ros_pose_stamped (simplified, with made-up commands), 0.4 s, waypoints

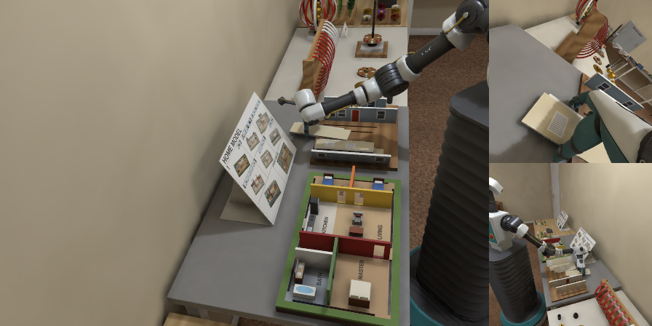R 300 -636 30, 0 0 -100, -79 -61 0, 92, tips 15 -7 125, 23 100 125, 7 100 125, -10 40 66, -22 39 60. Base. Camera 1165 604 1078, -31 -72 -62, -87 48 -12
pose: {position: {x: 0.2996, y: -0.6355, z: 0.0304}, orientation: {x: -0.897, y: 0.442, z: 0.000, w: 0.002}}
gripper: {position: 0.0918}
thumb: {thumb_x: 0.0148, thumb_y: -0.0067, thumb_z: 0.1246}
index: {index_x: 0.0234, index_y: 0.0999, index_z: 0.1253}
middle: {middle_x: 0.0066, middle_y: 0.1004, middle_z: 0.1254}
ring: {ring_x: -0.0101, ring_y: 0.0399, ring_z: 0.0660}
little: {little_x: -0.0215, little_y: 0.0391, little_z: 0.0597}
base: {forward: 0.0000, left: 0.0000, turn_left: 0.000}

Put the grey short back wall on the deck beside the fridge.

pose: {position: {x: 0.2997, y: -0.6355, z: 0.0247}, orientation: {x: -0.897, y: 0.442, z: -0.001, w: 0.001}}
gripper: {position: 0.0920}
thumb: {thumb_x: 0.0148, thumb_y: -0.0067, thumb_z: 0.1247}
index: {index_x: 0.0233, index_y: 0.1001, index_z: 0.1253}
middle: {middle_x: 0.0065, middle_y: 0.1000, middle_z: 0.1253}
ring: {ring_x: -0.0100, ring_y: 0.0406, ring_z: 0.0655}
little: {little_x: -0.0211, little_y: 0.0388, little_z: 0.0598}
base: {forward: 0.0001, left: 0.0000, turn_left: 0.000}
